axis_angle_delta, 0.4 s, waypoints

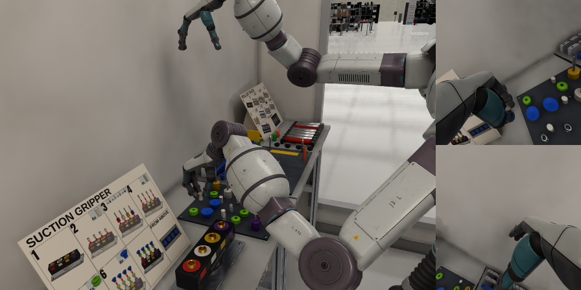R 836 -54 582, 0 0 -100, 100 0 0, 119, tips 21 -14 152, 30 130 154, 6 130 155. L 738 181 126, 0 0 -100, -100 -5 0, 5, tips 22 -44 153, 33 -70 155, 9 -69 155. Base. Camera 262 1032 670, 40 -84 -36, -91 -42 -4

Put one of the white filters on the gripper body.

right position: 0.0 0.0 0.0; rotation: -0.92 0.35 -0.19 0.1
left position: -5.7 13.5 1.5; rotation: -0.08 0.27 -0.96 1.3; gripper: 0.0; thumb: 0.0 -0.8 -0.2; index: -0.1 0.4 -0.1; middle: -0.1 0.5 -0.2
base: 0.0 0.0 0.0
